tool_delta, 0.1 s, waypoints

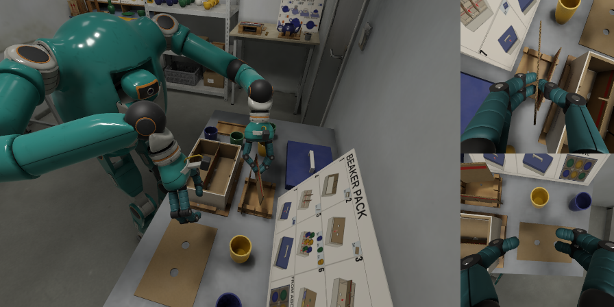R -62 461 325, 36 93 -13, -10 -10 -99, 53, tips 0 -36 133, 12 35 134, -12 35 134. L 106 525 518, 3 88 -48, -100 -1 -7, 0, tips 0 8 145, 12 -7 147, -12 -7 146. Base. Camera 645, 2 67 74, 100 -3 0

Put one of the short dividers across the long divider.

R500500500500500501499t500500498i500499499 L501508496505497491500t500491495i500508497m500508497 B500501500
